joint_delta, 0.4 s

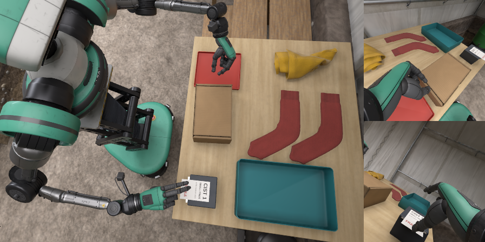R joints -39 30 26 122 -51 24 95, 402 -322 156, 70 33 -64, 63 14 76, 96, tips 15 -10 123, 23 102 125, 6 106 125, -10 40 66, -21 39 59. L joints 40 42 -29 92 81 -76 19, 511 153 179, -37 -51 -77, -91 35 21, 3, tips 15 -34 125, 16 -59 125, 6 -44 74, -10 -40 66, -22 -39 59. Torso joints 296. Base. Camera 501 -318 996, -13 28 -95, 99 12 -10

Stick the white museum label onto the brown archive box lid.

R504439478501486471456467t500522501i500490500m500480500r500500500l500500500 Lt501499500i500499500m500500500r499500500l500500500
